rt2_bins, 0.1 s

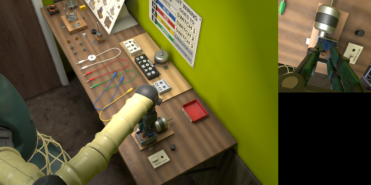R 682 -284 101, -1 -1 -100, 19 -98 0, 24. Camera 473 -914 1246, 17 57 -80, 95 -31 -2

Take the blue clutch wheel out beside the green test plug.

0 128 128 123 128 128 128 199
